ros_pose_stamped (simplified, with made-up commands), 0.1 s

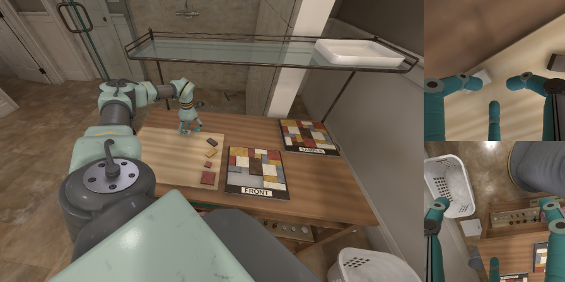R 367 -263 235, 0 0 -100, 0 100 0, 142, tips 0 -82 147, 71 41 147, -71 41 147. L 425 607 51, 0 -1 -100, 62 -79 1, 39, tips 0 28 133, 24 -14 132, -24 -14 132. Base. Head 47 46. Camera 79 61 622, 47 51 -72, 73 -68 0
right_pose: {position: {x: 0.3667, y: -0.2632, z: 0.2351}, orientation: {x: 0.000, y: -1.000, z: 0.000, w: 0.001}}
right_gripper: {position: 0.1421}
right_thumb: {thumb_x: 0.0000, thumb_y: -0.0818, thumb_z: 0.1467}
right_index: {index_x: 0.0707, index_y: 0.0408, index_z: 0.1467}
right_middle: {middle_x: -0.0707, middle_y: 0.0408, middle_z: 0.1467}
left_pose: {position: {x: 0.4251, y: 0.6067, z: 0.0506}, orientation: {x: 0.945, y: 0.327, z: 0.000, w: 0.004}}
left_gripper: {position: 0.0394}
left_thumb: {thumb_x: 0.0000, thumb_y: 0.0279, thumb_z: 0.1328}
left_index: {index_x: 0.0239, index_y: -0.0137, index_z: 0.1324}
left_middle: {middle_x: -0.0239, middle_y: -0.0139, middle_z: 0.1324}
base: {forward: 0.0000, left: 0.0000, turn_left: 0.000}
head: {pan: 0.824, tilt: 0.798}

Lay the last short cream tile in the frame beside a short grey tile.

right_pose: {position: {x: 0.3667, y: -0.2635, z: 0.2350}, orientation: {x: 0.000, y: -1.000, z: -0.001, w: 0.001}}
left_pose: {position: {x: 0.4215, y: 0.6352, z: 0.0436}, orientation: {x: 0.945, y: 0.327, z: 0.000, w: 0.001}}
left_index: {index_x: 0.0239, index_y: -0.0138, index_z: 0.1324}
left_middle: {middle_x: -0.0239, middle_y: -0.0134, middle_z: 0.1323}
